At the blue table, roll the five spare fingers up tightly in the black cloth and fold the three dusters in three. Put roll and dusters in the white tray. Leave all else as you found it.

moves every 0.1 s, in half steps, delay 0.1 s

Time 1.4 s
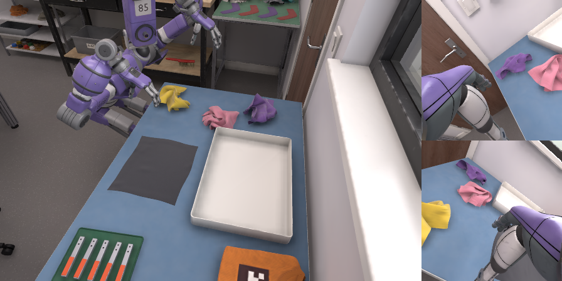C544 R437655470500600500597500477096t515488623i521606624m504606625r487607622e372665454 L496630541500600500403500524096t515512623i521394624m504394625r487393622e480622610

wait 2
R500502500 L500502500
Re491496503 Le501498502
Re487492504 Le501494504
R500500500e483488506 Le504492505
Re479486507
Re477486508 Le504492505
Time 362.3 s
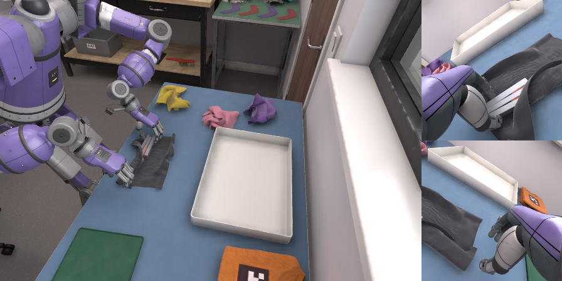C544 R430671385502600507597500476045t515517624i521577625m504577625r488578622e336636361 L443686445500600493402502520032t515477624i521430625m504430625r487431622e449612517

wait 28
Lt501480495
Lm499504499
hold
hold
hold
L499500498
Lm501504499
L499502496
L498502494t500481495
Lr501504499
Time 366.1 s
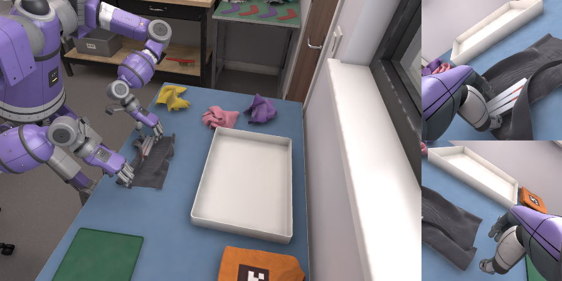C544 R430671385502600507597500476045t515517624i521577625m504577625r488578622e336636361 L443686444500600493402502520032t515477624i521430625m504430625r487431622e449612516

L499500498
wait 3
Lt500482495i500510498m500504499r500503499
Lt500492498i500504499m500502499r500501500
Lt500501500i500499500m500499500r500499500
Lt500501500
Lt500501500i500499500m500498500r500498500
Lt500502500i500498500m500498500r500498500
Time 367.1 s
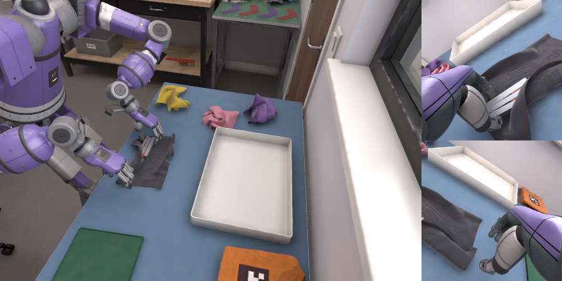C544 R430671385502600507597500476045t515517624i521577625m504577625r488578622e336636361 L443686444500600493402502520036t515479624i521428625m504428625r488430622e449612516

Lt500504500i500496500m500496500r500496500
Lt500504500i500496500r500493499
Lr500495499
Lm500499500
hold
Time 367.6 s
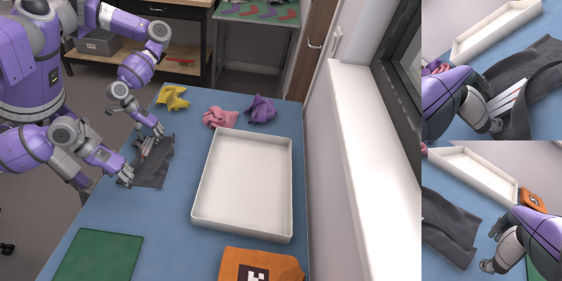C544 R430671385502600507597500476045t515517624i521577625m504577625r488578622e336636361 L443686444500600493402502520044t515483624i521423625m504424625r488422621e449612516

hold
L500494500m500499500
L500488500t500501500i500499500m500498500r500499500
L500476500
L500468500t500503500i500497500m500497500r500498500e506478500
L500466500i500498500e506476500
L499470498t500503500i500497500r500497500e506482498
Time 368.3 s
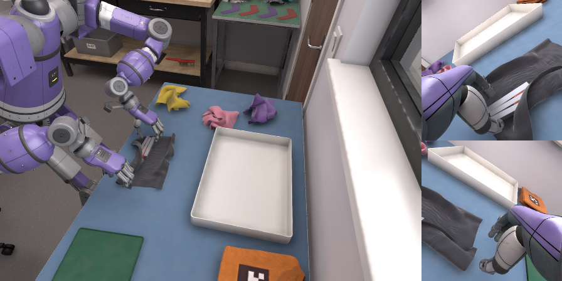C544 R430671385502600507597500476045t515517624i521577625m504577625r488578622e336636361 L443681444501600493402502520047t515484624i521422625m504422625r488421621e450610516

L493478492499500496500t500503500m500498500r500497500e503492489
L488482483497500491500i500498500
L482486472497502484500t500503500i500497500m500496500r500497500
L478490465498502482500m500498500
L479492461498502482500t500504500i500496500m500496500r500496500
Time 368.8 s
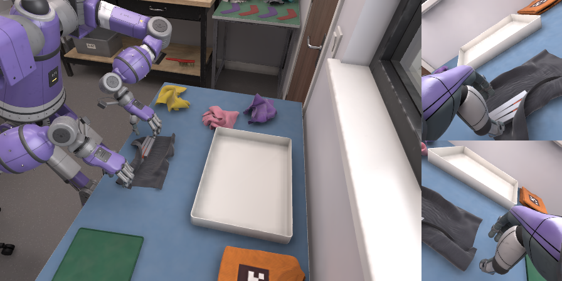C544 R430671385502600507597500476045t515517624i521577625m504577625r488578622e336636361 L441675440507599491403509521055t515488624i521418625m504418625r488417621e450608512

L479494461498502482500t500502500i500498500m500498500r500498500e490512438
L481496462499502485500t500504500i500496500m500496500r500496500
L487500466499500492500t500502500i500498500m500498500r500498500
L493512473t500503500i500497500m500497500r500497500
L495522478
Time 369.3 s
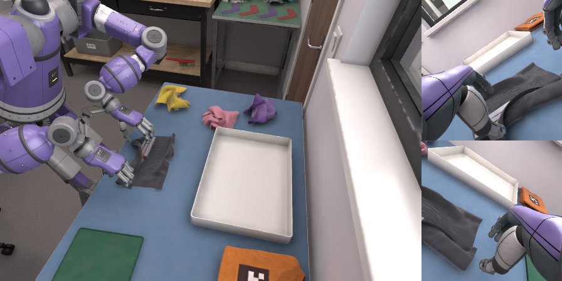C544 R430671385502600507597500476045t515517624i521577625m504577625r488578622e336636361 L436674430520597490405522522064t515493624i521413625m504413625r488413621e448612497

L495526485t500502500i500498500r500498500
L496524489
L497518492
L501512496e498500494
hold
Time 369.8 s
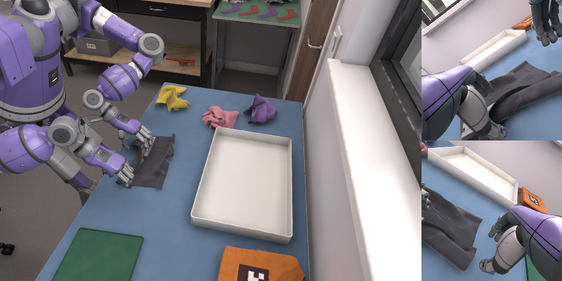C544 R430671385502600507597500476045t515517624i521577625m504577625r488578622e336636361 L435680426521597490405522521068t515495624i521411625m504412625r487410621e445616493

hold
hold
L500502500
L501506502
L501512502
L503514503
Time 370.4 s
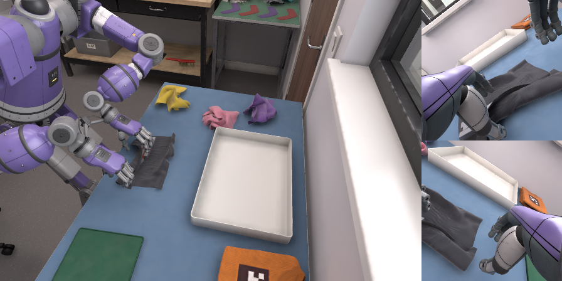C544 R430671385502600507597500476045t515517624i521577625m504577625r488578622e336636361 L435681426520597490405522522069t515495624i521411625m504412625r487410621e445616493

L506514504500502500500
L506512506
L508508506
L511504507
L514500510
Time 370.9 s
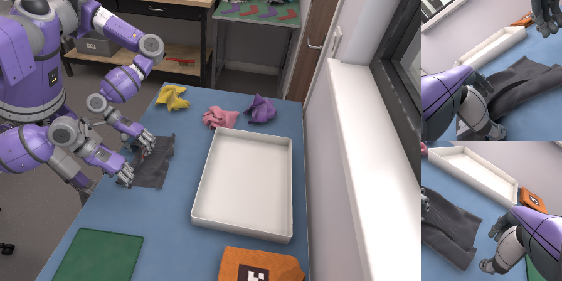C544 R430671385502600507597500476045t515517624i521577625m504577625r488578622e336636361 L437684427520597489405522522069t515495624i521411625m504412625r487410621e445617495

L515498512e504502520
L516496511e502506525
L514496510e501506523
L512492511e504500520
L510490511
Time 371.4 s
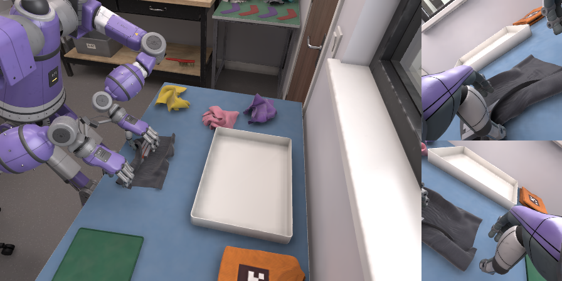C544 R430671385502600507597500476045t515517624i521577625m504577625r488578622e336636361 L441684430520597490405522522069t515495624i521411625m504412625r487410621e446617500

L512488511
L511490509
L512494511
L513494513
L512496511
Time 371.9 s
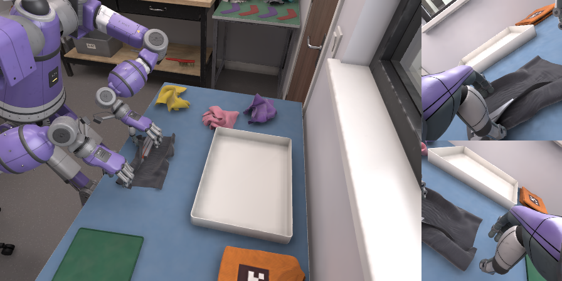C544 R430671385502600507597500476045t515517624i521577625m504577625r488578622e336636361 L443681433520597489405522522069t515495624i521411625m504412625r487410621e448616504

L509498508
L508500506
L506500504
hold
hold
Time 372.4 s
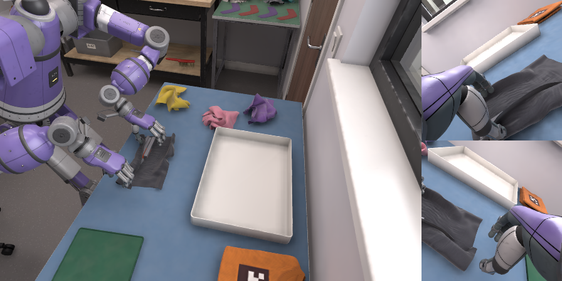C544 R430671385502600507597500476045t515517624i521577625m504577625r488578622e336636361 L446680435520597490405522522069t515495624i521411625m504412625r487410621e448615507

hold
L501500502
L503500503
L506500506
L511500507
L513500508500498500500
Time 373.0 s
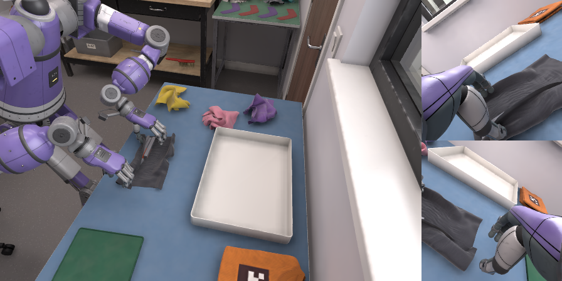C544 R430671385502600507597500476045t515517624i521577625m504577625r488578622e336636361 L447680436520597489405522522069t515495624i521411625m504412625r487410621e449614508

L514500510
L514500510e503488509
L516500511m500499501
L516500510
L511502509
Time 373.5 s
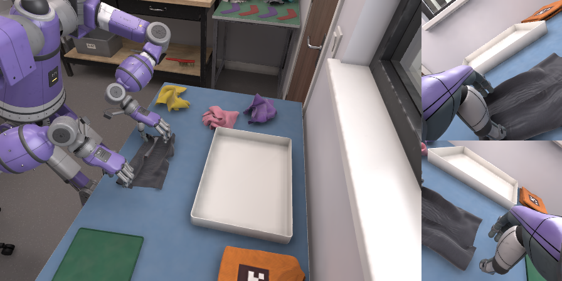C544 R430671385502600507597500476045t515517624i521577625m504577625r488578622e336636361 L451680438520597490405522521070t515495624i521411625m504411625r487410621e449612511

L508500504
L505500503
hold
hold
hold
L503502501t500500501
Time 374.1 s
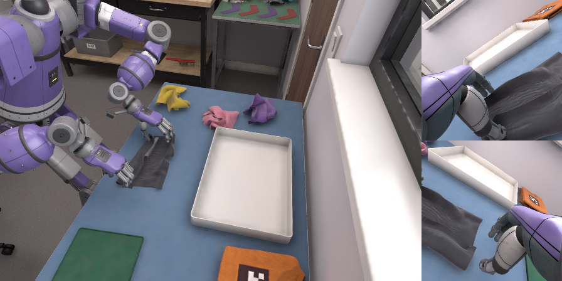C544 R430671385502600507597500476045t515517624i521577625m504577625r488578622e336636361 L452680439520597490405522521070t515496624i521411625m504411626r487410621e449612513

L503502503
L506500506
L508502510
L511502513501502497500
L511502515
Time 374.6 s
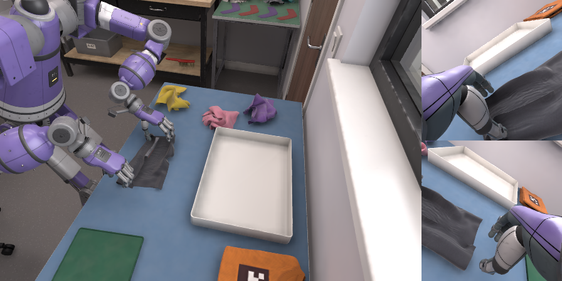C544 R430671385502600507597500476045t515517624i521577625m504577625r488578622e336636361 L454680441520597490405522522071t516496625i521411625m504411626r487410621e450611515

L511502515t498499499
L511502515t497498499
L513502515e503490514
L514502516t497499500e503490514
L511502515t497500500e501494515
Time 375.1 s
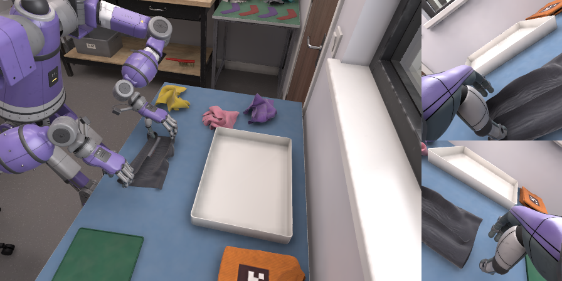C544 R430671385502600507597500476045t515517624i521577625m504577625r488578622e336636361 L457680445521597490405523522069t515495624i521411625m504411626r487410621e450609519

L509502516e499496517
L512502517e499494517
L511502515t497500500
L511502515
L511502515
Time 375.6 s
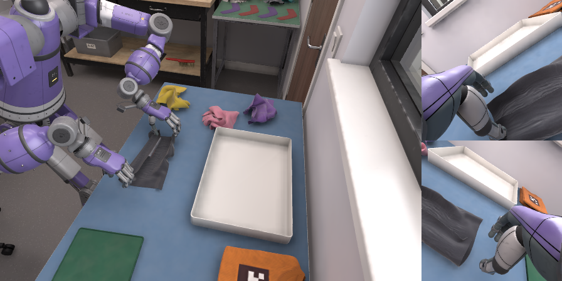C544 R430671385502600507597500476045t515517624i521577625m504577625r488578622e336636361 L459681449521597490405523522070t515496624i521411625m504411626r487410621e450608523

L509500516
L509500514t501500500
L507498515t502500500
L507494515
L505490515
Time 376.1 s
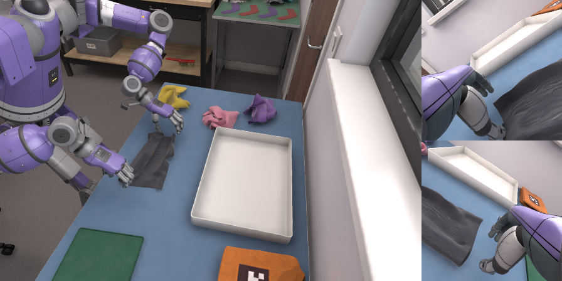C544 R430671385502600507597500476045t515517624i521577625m504577625r488578622e336636361 L462680453521597490405523522069t514495624i521411625m504411626r487410621e450607527

L504488513
L504488513e502484512
L504488511
L504486511
L503486509
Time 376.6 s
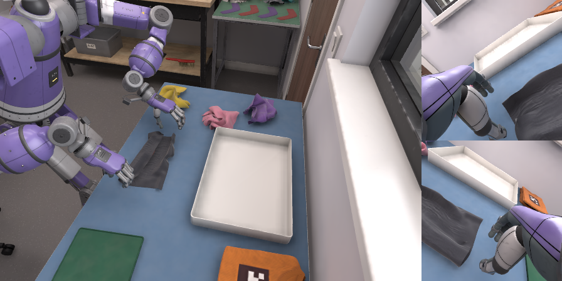C544 R430671385502600507597500476045t515517624i521577625m504577625r488578622e336636361 L463677456521597490405523522069t515495624i521411625m504411626r487410621e450604531

L505486509
L505486509
L503484509
L503484508
L502484506
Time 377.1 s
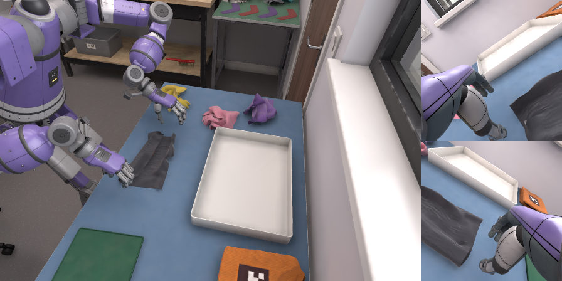C544 R430671385502600507597500476045t515517624i521577625m504577625r488578622e336636361 L464673459521597490405523522069t515495624i521411625m504411626r487410621e449601535

L501486504
L501490504
L501494502
hold
hold
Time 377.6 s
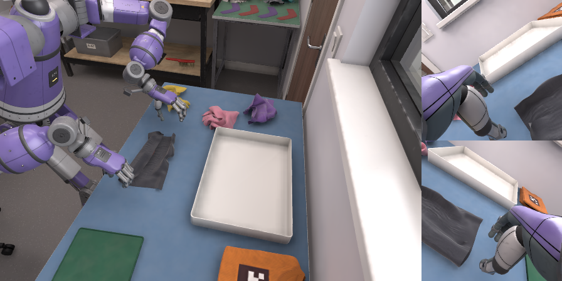C544 R430671385502600507597500476045t515517624i521577625m504577625r488578622e336636361 L464671460521597490405523522069t515495624i521411625m504411626r487410621e449599537

hold
R504500501 L501500497501500502500i500501500m500501500r500501500
R509500503 L503500495501500504500t500497500i500503500m500503500r500503500
R520500508498500501500 L503500491502500506500t500495500m500501499e506488485
R527502510496500501500 L504500486504500507500t501484499i499508500m500504499r500506500e508486479
R534502512496500499500 L504502482505500509500t500497500i500504500m500505500
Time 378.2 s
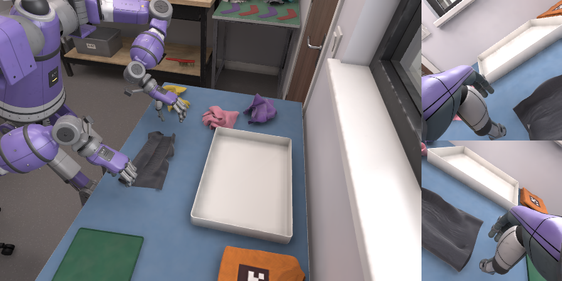C544 R433671386502600506597500476045t515517624i521577625m504577625r488578622e339637361 L465671458518598491405520523063t515491624i521414625m504413625r488413621e450598535

R536502513496500499500 L506504479506500511500t500494500i500505500m500504500r500506500
R534502514 L504504480506500511500t501483498i500512499m500508500
R534504514497500499500 L504502480503500509500t500497500i500505500m500504500r500504500
R532506513496500499500 L504504482503500508500m500505500r500503500
R529506511 L503506484504500507500t499506501i500499500m500502500
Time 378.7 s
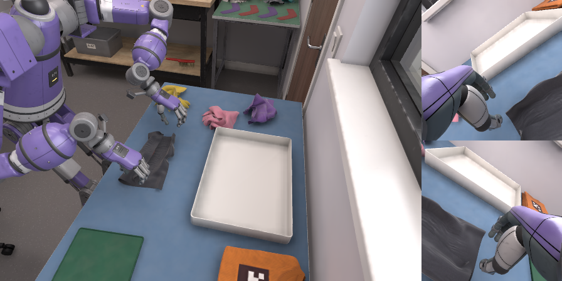C544 R443672390502600503597499476045t515517624i521577625m504577625r488578622e350643365 L465671453509599496403510523040t516478624i521425625m504421625r488421621e451596530

R528506510 L503508484504500507500t500499500i500501500m501500500r500503500
R528508508498500501500 L501508485503500508500t501490499i500506500m500501500r500504500
R526508508 L502508487502500506500t500499500i500502500m500504500
R522508510497498499500 L503510489501500504500t500492498i500505499r500503500
R520508508 L501510489501500504500t499503500i500499500m500501500
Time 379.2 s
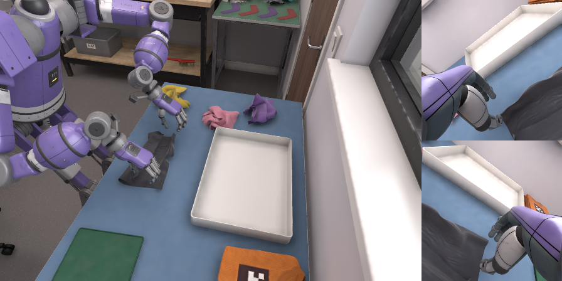C544 R450674392501600501597499476045t515517624i521577625m504577625r488578622e358646369 L466674449503600499403504523035t515477624i521428625m504425625r488425621e452596525

R519510506 L499512490t500501500i500501500
R518512504 L499512492501500502500t500504501i500498500m500502500
R516514505 L499514492t500502501i500499500
R514518504 L499518492m500502500e501506485
R514524504 L498526494
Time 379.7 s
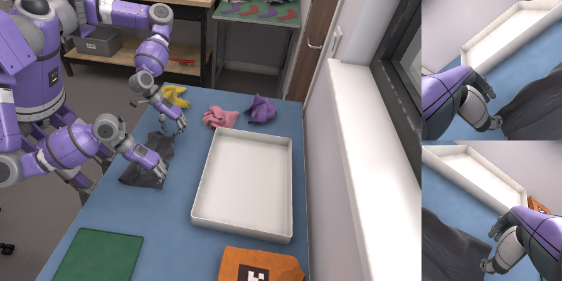C544 R455677394502600500597498477045t515517624i521577625m504577625r488578622e362648371 L466677447501600499403501523036t515478624i521428625m504428625r488427621e452599522

R511530501 L499530496
R507530502 L499530498
R503530501 L500528500
R500524500 L500524500
R497516499 L500516500
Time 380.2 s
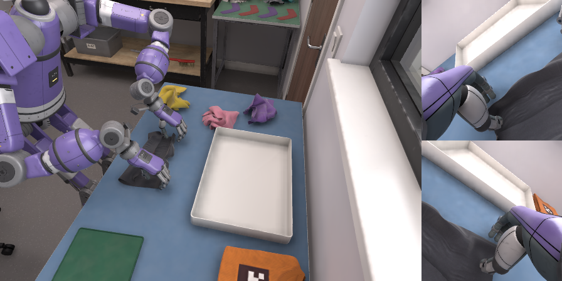C544 R457685394502600500597498477045t515517624i521577625m504577625r488578622e362650374 L466685446501600499403501523036t515479625i521428625m504428625r488427621e452603520

R500510500 L500510500
R500506500
R500502500
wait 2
L500502500
R500504500 L500504500
Rt500499500 L500506500
hold
R500506500t500505500i500496500m500495500r500495500 Lt500495500i500504500m500504500r500505500
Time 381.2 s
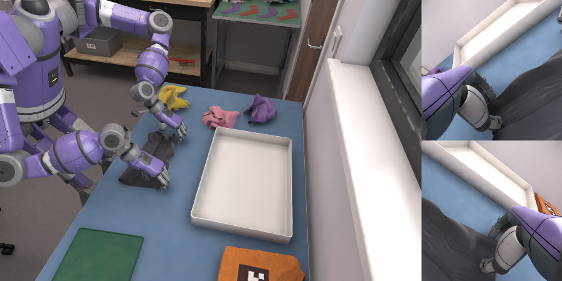C544 R456686394502600500597498477045t515517624i521577625m504577625r488578622e362650374 L466686446501600499403502523036t515478624i521428625m504428625r488427621e451605519

R496506501
R494506502i500496500m500495500r500495500 Li500504500m500504500r500505500
R494506500t500504500i500496500m500495500r500495500 Lt501494499i500504500m500504500r500505500
R496506499t500504500i500496500m500495500r500495500 Li500504500m500504500r500505500
R494506500i500496500m500495500r500495500 Lt501499499i500504500m500504500r500505500
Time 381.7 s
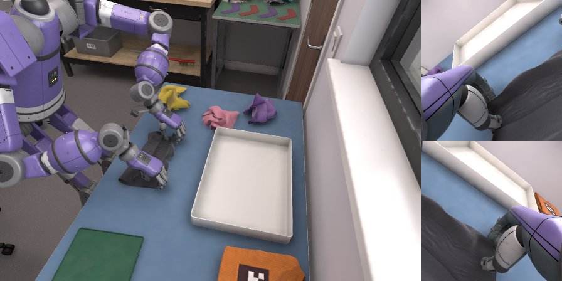C544 R455686394502600500597498477034t515521624i521571625m504570625r488570622e361650374 L465686446501600499403501523028t514477625i521433625m504434625r488434621e451605519

R494506500t500504500i500496500m500495500r500495500 L503504501t501499500i500504500m500504500r500505500
R494506500498500501500t500503500i500496500m500495500r500495500 Li500504500m500504500r500505500
R494506502t500503500i500496500m500495500r500495500 Lt500499500i500504500m500505500r500505500
R494506502t500503500i500496500m500495500r500495500 Li500504500m500505500r500505500
R494506500t500503500i500496500m500495500r500495500 Li500504500m500505500r500505500
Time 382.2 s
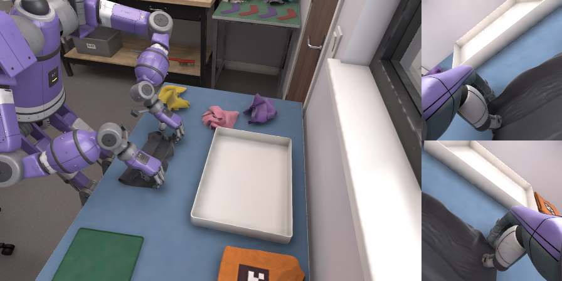C544 R454686395502600500597498477022t515527624i521565625m504563625r488562622e360650374 L465687446501600499403501523022t515477624i521440625m504440625r488442622e451605519

R492506501t500503501i500496501m500495500r500495500 Li500504500m500505500r500505500
R492506501t500503500i500496500m500494499r500494500 L502506499i500504500m500505500r500505500
R492506501t500504500i500494500m500499499r500494500 Li500505500m500505500r500505500
R492506503t499504500i500494499r500494500 Li500505500m500505500r500505500
R492506503i500494500r500494500 Li500505500m500505500r500504500
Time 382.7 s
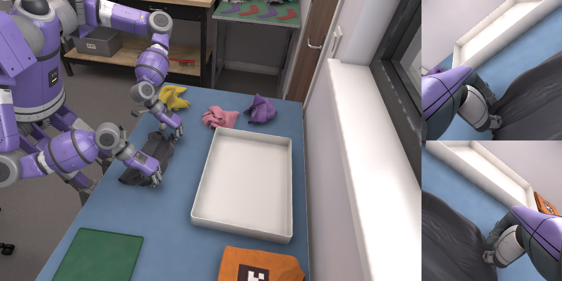C544 R452686395502600499597498477011t516533624i521559626m504558625r487553622e358650374 L465687446501600499403501523016t514478624i521446625m504448625r488450622e451605519

Rt499503501i500494500r500494500 L501504502i500505499m500505500
R496506499t500503501i500494500 Li500505499
R496508499t500504500i500492498 Lt502482497i499508497m500503498
Rt500506500i500491498 L501506502t503467490i498515493m501507495
R498508501t499506500 L503506501t505457482i497520489m501510493
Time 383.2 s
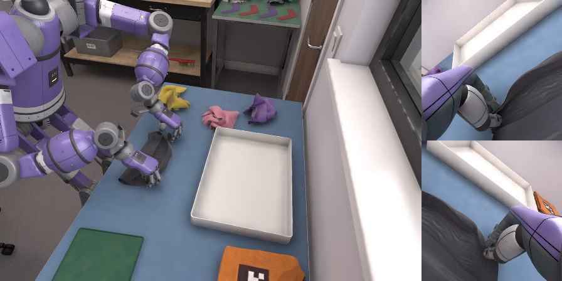C544 R452686395502600499597498477004t516537625i521553626m504560625r487547622e357650374 L465687446501600499403501523001t515471624i521455624m504455624r488453622e451605519

Rt499507499i499498499 Lm501510494
R500506500t501516494i498490496m500496499r500502500 L504504499t504464483
Rt503530486i498482492m500491497 Lt504463483i497519489
Rt505540477i497475488m500488495 L504504499
Li497520489
